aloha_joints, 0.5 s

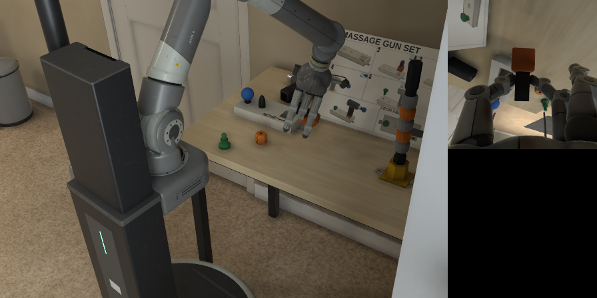R joints -7 30 -35 105 16 75 87, 556 -103 105, 1 30 -96, -89 -42 -14, 23, tips 0 -24 175, 30 99 175, 0 22 178, -30 99 175. Torso joints 638. Base. Camera -614 -918 992, 57 57 -59, 68 -73 -6
[-0.131, 0.522, -0.614, 1.829, 0.280, 1.302, 1.515, 0.15, 0.000, -0.024, 0.175, 0.030, 0.099, 0.175, 0.000, 0.022, 0.178, -0.030, 0.099, 0.175, 0.638, 0.000, 0.000, 0.000]

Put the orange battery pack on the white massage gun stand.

[0.084, 0.637, -0.495, 1.676, 0.285, 1.736, 1.370, 0.05, 0.000, -0.016, 0.172, 0.030, 0.099, 0.175, 0.000, 0.008, 0.173, -0.030, 0.099, 0.175, 0.638, 0.000, 0.000, 0.000]
